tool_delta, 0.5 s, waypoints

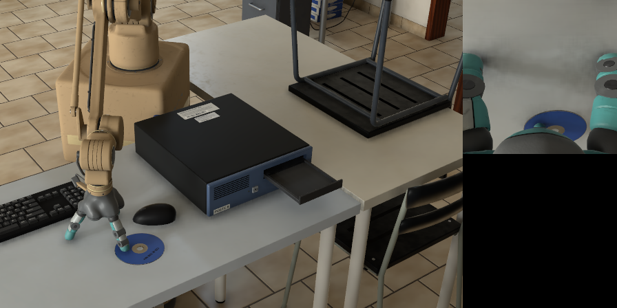R -292 1133 1469, -2 100 3, 96 1 27, 133, tips 0 -80 120, 70 40 120, -72 42 118. Camera 1150, 1 53 85, 100 -2 0

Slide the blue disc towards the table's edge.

R499500486501502500493t500507500i493496500m510494502
